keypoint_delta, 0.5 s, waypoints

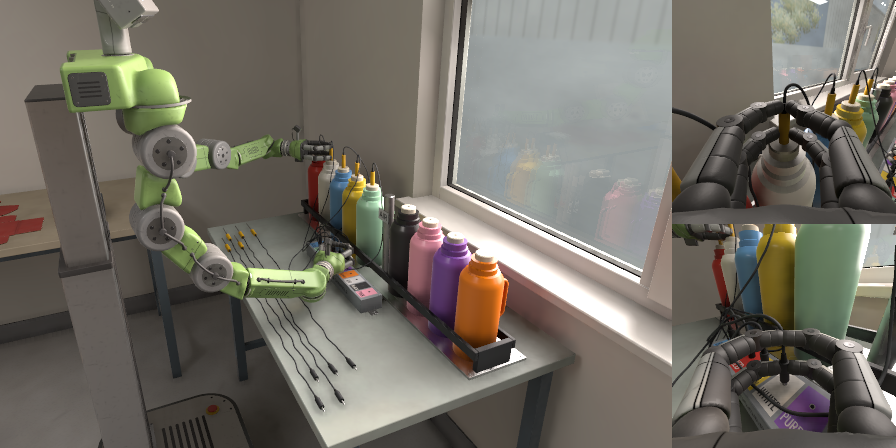R 9 700 1433, 33 1 94, 94 0 -33, 0, tips 19 -5 129, 18 4 129, -18 10 129, -18 -11 129. L -32 478 1806, 96 1 -27, -27 2 -96, 1, tips 19 8 146, 18 -8 146, -18 -12 147, -18 13 147. Base. Camera 791, 0 39 92, 100 1 0

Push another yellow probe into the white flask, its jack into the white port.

R497517498501501500501501500t500519485i500471474m500470476r500529477 L501500499500501504498501495t500493497i500510496m500512495r500489496 B500500500
